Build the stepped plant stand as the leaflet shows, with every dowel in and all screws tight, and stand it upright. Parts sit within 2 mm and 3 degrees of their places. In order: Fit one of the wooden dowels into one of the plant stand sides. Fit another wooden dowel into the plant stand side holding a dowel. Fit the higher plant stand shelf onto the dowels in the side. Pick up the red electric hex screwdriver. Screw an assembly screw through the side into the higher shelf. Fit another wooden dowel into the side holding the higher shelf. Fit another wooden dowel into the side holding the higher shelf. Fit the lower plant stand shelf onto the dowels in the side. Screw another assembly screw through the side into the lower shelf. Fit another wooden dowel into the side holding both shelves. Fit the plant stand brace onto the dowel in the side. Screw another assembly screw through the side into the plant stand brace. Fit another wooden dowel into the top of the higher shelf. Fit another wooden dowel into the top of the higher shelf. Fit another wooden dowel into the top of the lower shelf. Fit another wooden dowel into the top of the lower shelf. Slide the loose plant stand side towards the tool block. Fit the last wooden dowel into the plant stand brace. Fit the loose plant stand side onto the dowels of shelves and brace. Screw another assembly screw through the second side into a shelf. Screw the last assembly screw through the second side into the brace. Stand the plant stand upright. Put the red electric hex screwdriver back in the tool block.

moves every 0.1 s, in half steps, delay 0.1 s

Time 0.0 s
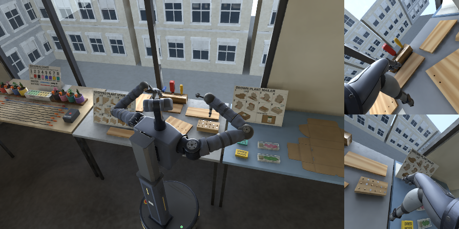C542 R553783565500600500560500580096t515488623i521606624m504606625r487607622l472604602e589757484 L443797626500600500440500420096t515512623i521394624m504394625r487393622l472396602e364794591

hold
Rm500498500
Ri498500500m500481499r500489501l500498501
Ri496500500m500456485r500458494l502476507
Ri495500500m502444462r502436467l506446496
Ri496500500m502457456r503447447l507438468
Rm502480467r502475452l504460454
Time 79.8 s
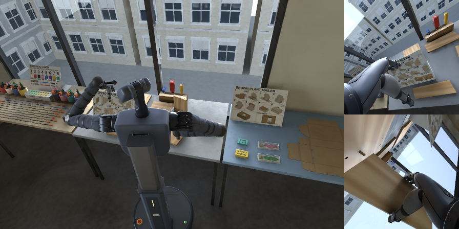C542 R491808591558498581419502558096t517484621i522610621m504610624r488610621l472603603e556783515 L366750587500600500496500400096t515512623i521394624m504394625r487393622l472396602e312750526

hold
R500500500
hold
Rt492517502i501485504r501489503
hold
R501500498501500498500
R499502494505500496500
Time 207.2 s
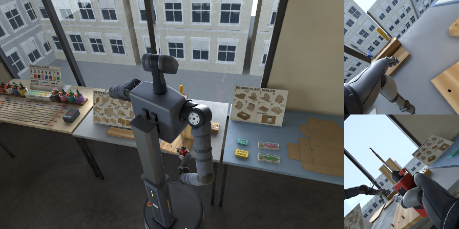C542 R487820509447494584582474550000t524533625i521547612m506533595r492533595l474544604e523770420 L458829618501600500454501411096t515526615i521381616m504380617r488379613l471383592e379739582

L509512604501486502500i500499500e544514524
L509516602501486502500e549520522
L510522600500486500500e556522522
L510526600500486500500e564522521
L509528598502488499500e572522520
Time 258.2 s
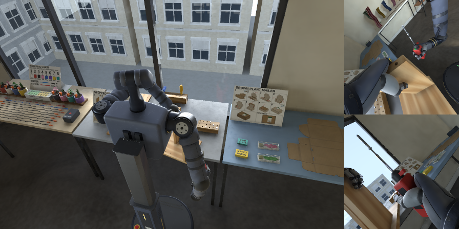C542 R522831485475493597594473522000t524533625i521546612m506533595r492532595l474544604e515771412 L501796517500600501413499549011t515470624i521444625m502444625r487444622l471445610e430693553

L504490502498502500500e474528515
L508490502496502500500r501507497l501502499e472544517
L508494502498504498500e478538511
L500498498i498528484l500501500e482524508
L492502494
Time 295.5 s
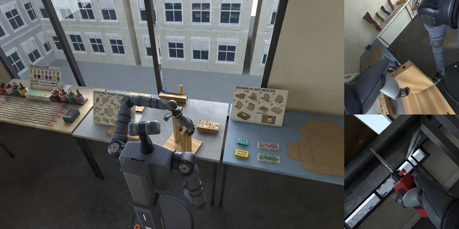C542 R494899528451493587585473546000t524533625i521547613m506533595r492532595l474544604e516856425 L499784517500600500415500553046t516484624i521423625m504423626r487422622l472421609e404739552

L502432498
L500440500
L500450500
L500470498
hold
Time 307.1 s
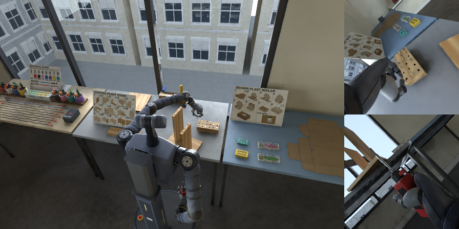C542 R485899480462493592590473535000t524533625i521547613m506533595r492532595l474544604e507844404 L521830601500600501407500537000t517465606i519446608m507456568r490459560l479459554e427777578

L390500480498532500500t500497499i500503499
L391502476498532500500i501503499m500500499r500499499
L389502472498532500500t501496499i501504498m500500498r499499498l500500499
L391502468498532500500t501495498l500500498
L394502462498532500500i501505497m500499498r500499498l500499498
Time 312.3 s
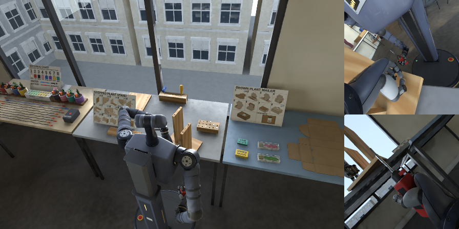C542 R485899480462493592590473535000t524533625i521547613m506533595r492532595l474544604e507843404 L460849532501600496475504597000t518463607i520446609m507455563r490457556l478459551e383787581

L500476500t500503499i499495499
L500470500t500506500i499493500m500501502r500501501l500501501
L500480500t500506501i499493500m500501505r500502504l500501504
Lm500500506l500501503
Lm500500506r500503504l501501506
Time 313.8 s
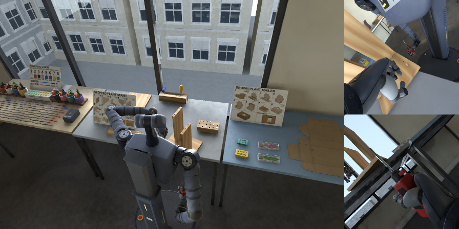C542 R485899480462493592590473535000t524533625i521547613m506533595r492532595l474544604e507843404 L451835553503600497441504581009t517470607i518436608m506457574r490460565l479460559e361780574

L503486554500464504500
L511490551500464504500
L517492551498466504500
L521492550498466502500
L525490552498464502500
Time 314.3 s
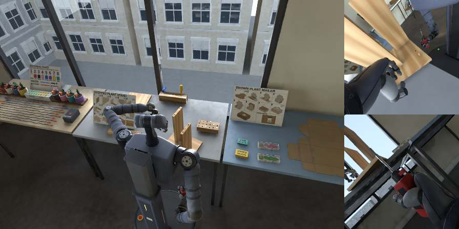C542 R485899480462493592590473535000t524533625i521547613m506533595r492532595l474544604e507843404 L454831569500600496416502554009t517470607i518436608m506457574r490460565l479460559e358777572

L525490554500464500500e511484505
L523488558502464500500
L521486558502466500500
L517486555504470500500
L512486545506476497500
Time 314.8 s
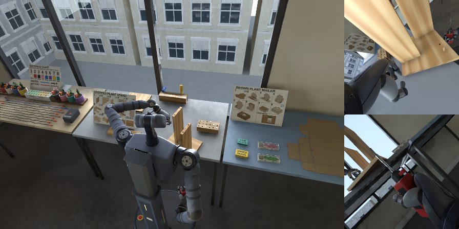C542 R485899480462493592590473535000t524533625i521547613m506533595r492532595l474544604e507843404 L460828584501600497403502525009t517470607i518436608m506457574r490460565l479460559e361774573

L504490526504488498500
L501496508
hold
hold
B497500502
B489500509
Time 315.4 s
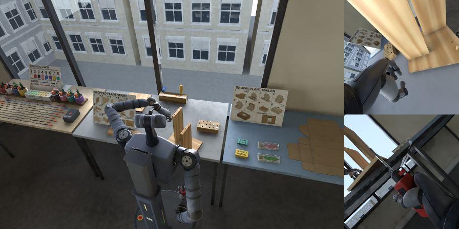C542 R485899480462493592590473535000t524533625i521547613m506533595r492532595l474544604e507843404 L461827587502600498402502519009t517470607i518436608m506457574r490460565l479460559e361773573

B477500516
B465500521
L496496494 B454500525
L498498496500498500500 B446499534
B440499540
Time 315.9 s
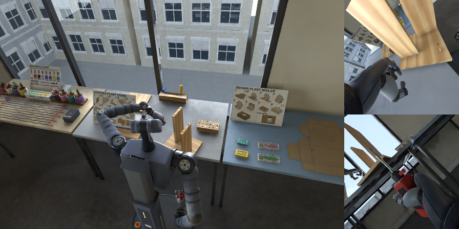C542 R477899467453493588586473544000t524533625i521547613m506533595r492532595l474544604e506843393 L442827572502600498400502510009t517470607i518436608m506457574r490460565l479460559e342773544

B437499543
B436498545
L500498498 B437498547
B441499543
B448499538
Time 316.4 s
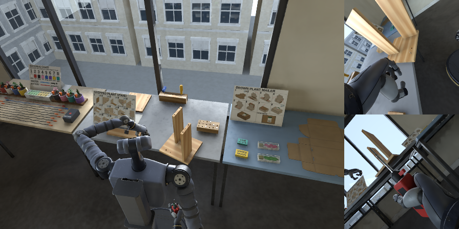C542 R465899440438493578577472558000t524533625i521547613m506533595r492532595l474544604e506843372 L412827538502600499400502492009t517470607i518436608m506457574r490460565l479460559e319773493

B456500533
B466500526
L503502505 B478500518
B491501509
hold
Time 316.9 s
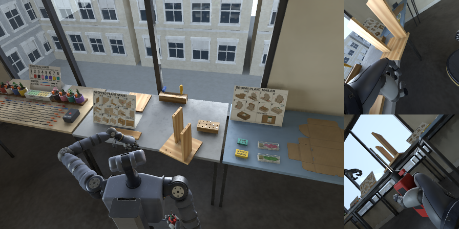C542 R460899424431493572571472565000t524533625i521547613m506533595r492532595l474544604e507843362 L399826516503600499402502482009t517470607i518436608m506457574r490460565l479460559e311773468

hold
hold
hold
hold
hold
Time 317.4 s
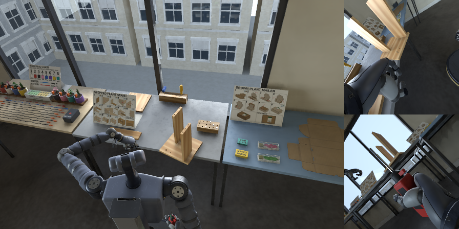C542 R460899425431493572571472565000t524533625i521547613m506533595r492532595l474544604e508843363 L399827517502600499402502482009t517470607i518436608m506457574r490460565l479460559e311773468

hold
hold
hold
Li500499501 B500500500
Lt501506508i499492510m499499507r500500504l500501501
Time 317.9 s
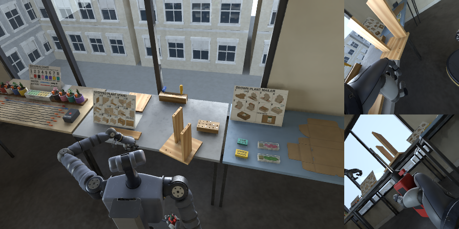C542 R460899425431493572571473565000t524533625i521547613m506533595r492532595l474544604e508843363 L399827517502600499402502482009t517470607i518436608m506457574r490460565l479460559e311773468

Lt501520517i499478517m498489532r499499524l502504511
Lt499533517i501468515m498460548r497475550l500493536
Lt498534509i502469506m498447543r496448552l495462548
Lt497524500i504481499m499451520r498436532l491434531
Lt498512498i503491498m500470503r500458508l493447511
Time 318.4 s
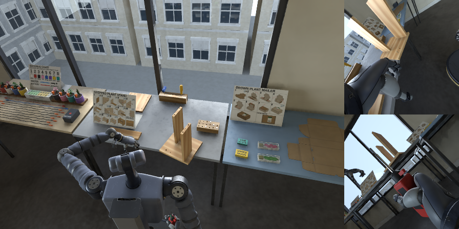C542 R460899425431493572571473565000t524533625i521547613m506533595r492532595l474544604e508843363 L399827517502600499402502482090t516507624i519398625m504408626r487416624l475429609e311773468

Lm500486499r501478498l498470495
Lr500492498l500489495
hold
L498502516501498496500t500498501i501502501m500501500r500500499l500497499
L493506548506492485500r500501500
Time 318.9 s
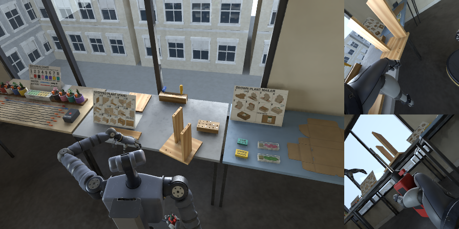C542 R460899425431493572571473565000t524533625i521547613m506533595r492532595l474544604e508843363 L399827517503600499402502482096t515512623i521394624m504394625r487394621l472397603e311773468

L489512578511486476500
L484516595512482472500
L483514599514480471500
L481512598518478472500
L477512595522476475500
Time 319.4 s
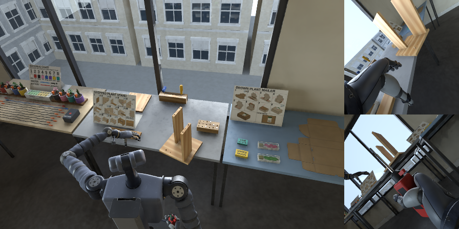C542 R460899425431493572571473565000t524533625i521547613m506533595r492532595l474544604e508843363 L395830543526595514410530468096t515510624i521396625m504396625r487395621l473399604e312784469

L476512591524476480500
L474508586526476482500
L473506582526474482500
L470504577527474485500
L469500572526472489500
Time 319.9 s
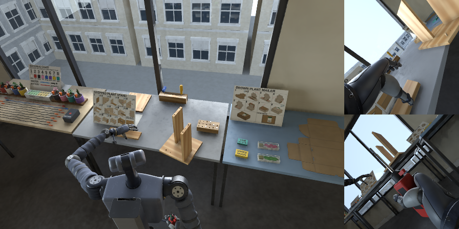C542 R460899425431493572571473565000t524533625i521547613m506533595r492532595l474544604e508843363 L388832567536584541425552459096t515510624i521396625m504396625r487395621l473399604e315796470

L470498569526472491500
L469496564525470492500
L466494561524468494500
L465490557524468496500
L467488551521466498500
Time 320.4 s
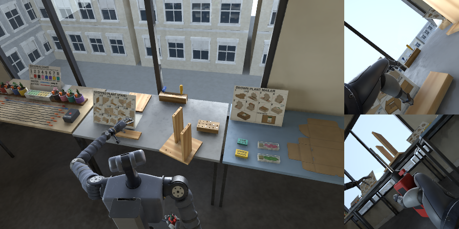C542 R460899425431493572571473565000t524533625i521547613m506533595r492532595l474544604e508843363 L379830586525570567442566453096t515510624i521396625m504396625r487395621l473399604e320805471

L466486547518464497500
L465484544515464498500
L464484540513464499500
L461482535509462498500
L459482528504462499500
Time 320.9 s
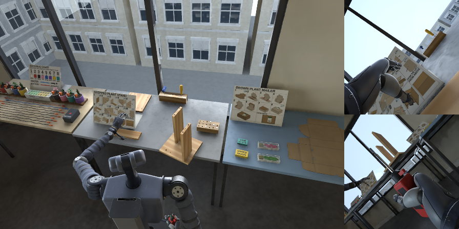C542 R460899425431493572571473565000t524533625i521547613m506533595r492532595l474544604e508843363 L368826598501560580460574445096t515510624i521396625m504396625r487395621l473399604e323801475

L459484522500462500500
L458486517494462500500
L459490511488462499500
L461494506484464500500
L465500498478470498500
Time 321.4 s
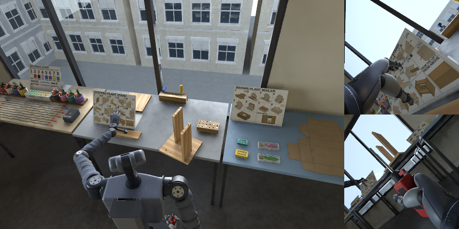C542 R460899425431493572571473565000t524533625i521547613m506533595r492532595l474544604e508843363 L356823601475565571483569430096t515510624i521396625m504396625r487395621l473399604e326793480

L471506494472476496500
L477512487467480493500
L486516484465486492500
L495518482463494490500e506468508
L506522479464500488500e507472506
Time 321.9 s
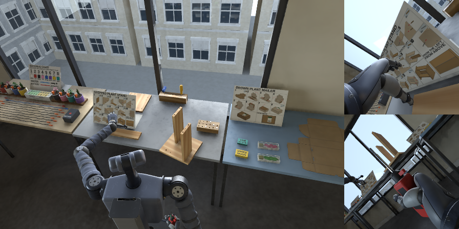C542 R460899425431493572571473565000t524533625i521547613m506533595r492532595l474544604e508844363 L350827597470585544498546411096t515510624i521396625m504396625r487395621l473399604e328784483

L513522477464506488500e507478506
Re501502498 L519524476465510486500
L525524476467514484500
L536520475471520484500
L542516476473524484500
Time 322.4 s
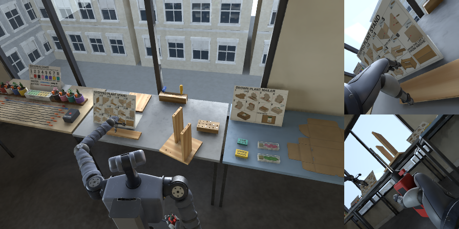C542 R460899425431493572571473565000t524533625i521547613m506533595r492532595l474544604e508843363 L357834590485597518492517402096t515510624i521396625m504396625r487395621l473399604e329782484

L542518475475526485500
L541516478477524485500
L535516481481520486500
L525510486486514490500
L512504493
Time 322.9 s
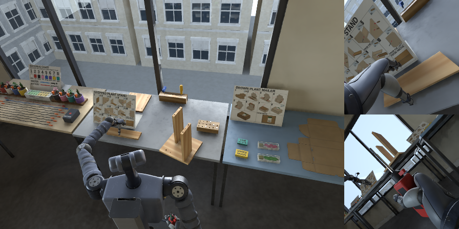C542 R460899425431493572571473565000t524533625i521547613m506533595r492532595l474544604e508843363 L367838584499600501474501404096t515510624i521396625m504396625r487395621l473399604e332784485

L504500499499502498500
hold
L498500499
hold
hold
hold
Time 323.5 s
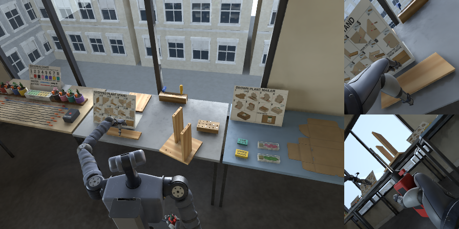C542 R460899425431493572571473565000t524533625i521547613m506533595r492532595l474544604e508843363 L368838583500600500473500404096t515510624i521396625m504396625r487395621l473399604e332784485

L499522502e504502501
L501542504
L501548502
L501544502
L502540501
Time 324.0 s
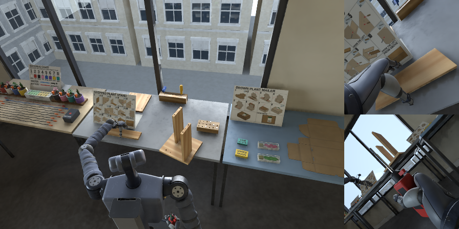C542 R460899425431493572571473565000t524533625i521547613m506533595r492532595l474544604e507843363 L368847584500600500473500404096t515510624i521396625m504396625r487395621l473399604e334788486

L502532501
L498518499
hold
L500500500
hold
Lt500496501i500504501m500504500r500505500l500504502
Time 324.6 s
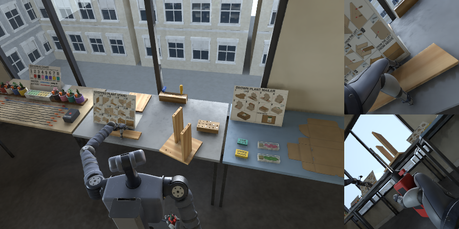C542 R460899425431493572571473565000t524533625i521547613m506533595r492532595l474544604e508843363 L368852584500600500473500404096t515510624i521396625m504396625r487395621l473399604e335791486

Lt500495501i500505501m500505500
Li500505500m500505500r500505500l500505502
Lt500496500i500504500m500505500r500505500l500505502
Lt500497500i500498500m500505500r500505500l500505502
Lt500497500m500505500r500505500l499506501
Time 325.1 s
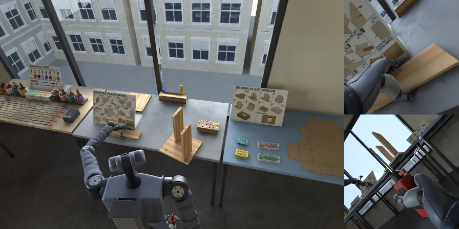C542 R460899425431493572571473565000t524533625i521547613m506533595r492532595l474544604e508843363 L368852584500600500473500404086t515503625i521401626m504403625r488403621l473409609e335791486

Lt500497500m500501500r500501500l499505501
Lt500497500m500499500l499503500
Lt500497499i500498499l499500499
Lt500497499l499498498
Lt500496500l499497498
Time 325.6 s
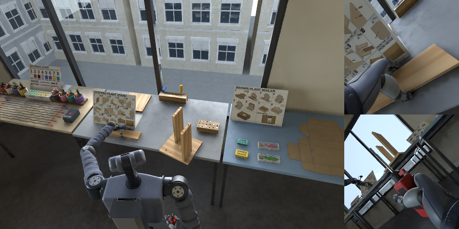C542 R460899425431493572571473565000t524533625i521547613m506533595r492532595l474544604e508843363 L368852584500600500473501404083t515499624i521398625m504403625r487404621l473417611e335791486

Lt500494500l500497498
Lt500492501i499506502m500502500r500501500l500489497
Lt501477499i499514503m500506500r500503500
Lt502463495i499522503m500511500r500506501
Lt503459492i499521502m500513500r500507501
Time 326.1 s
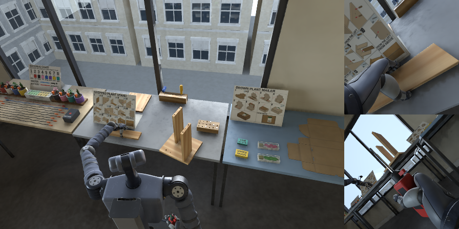C542 R460899425431493572571473565000t524533625i521547613m506533595r492532595l474544604e508843363 L368852584500600500473500404075t515493625i521404627m504404625r487404621l473405607e335791486

Lt502459491i500520501m500514499r500508501l500501501
Lr500507501
Ll500501500
Lm501514499l500503501
Ll499499500
L500496500
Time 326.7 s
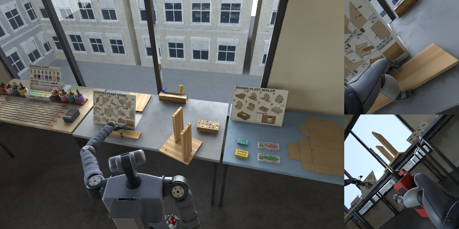C542 R460899425431493572571473565000t524533625i521547613m506533595r492532595l474544604e508843363 L368852584500600500473500404074t515493624i521404626m504404625r487404622l473409609e335791486

L500476500500500500500
L500454500
L500442500
L500448500
L500468500
